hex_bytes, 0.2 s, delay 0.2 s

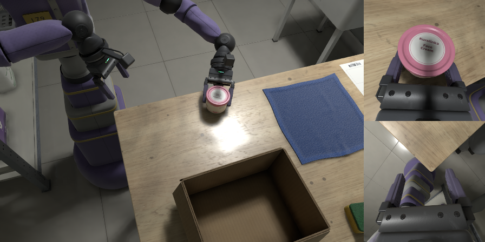R -159 574 460, 32 94 -13, -38 0 -92, 68. L 116 674 482, -14 42 -89, -99 0 15, 62. Camera 707, 1 85 52, 100 -2 0

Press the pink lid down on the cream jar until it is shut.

8008008008008008000007A26A77C894F80475F24B
